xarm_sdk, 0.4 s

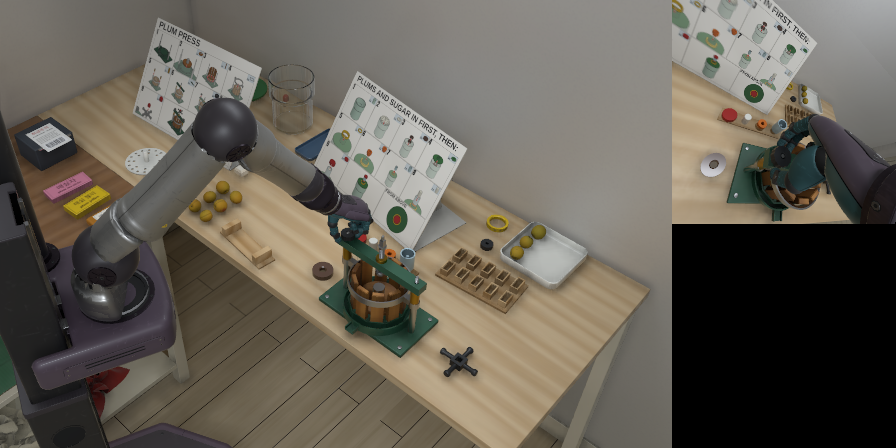R 576 69 188, 0 0 -100, 100 7 0, 31, tips 15 23 124, 23 70 125, 6 67 124, -10 41 66, -21 39 60. Base. Camera 8 -1048 1391, 32 66 -68, 90 -43 1
arm.set_servo_cartesian([576.3, 69.2, 187.8, -179.8, -0.1, 94.0])
arm.set_gripper_position(273)
arm.move_thumb(14.9, 22.7, 124.5)
arm.move_index(23.3, 70.0, 125.5)
arm.move_middle(5.9, 67.1, 124.2)
arm.move_ring(-9.9, 40.6, 65.7)
arm.move_little(-20.9, 38.9, 59.9)
base.move(0.0, 0.0, 0.0)

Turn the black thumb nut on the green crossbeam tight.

arm.set_servo_cartesian([576.1, 69.8, 188.1, -179.8, -0.2, 94.9])
arm.set_gripper_position(216)
arm.move_thumb(14.9, 28.7, 124.5)
arm.move_index(23.3, 65.8, 125.5)
arm.move_middle(6.8, 68.9, 125.4)
arm.move_ring(-10.0, 40.6, 64.9)
arm.move_little(-20.7, 38.9, 60.1)
base.move(0.1, 0.2, 0.0)
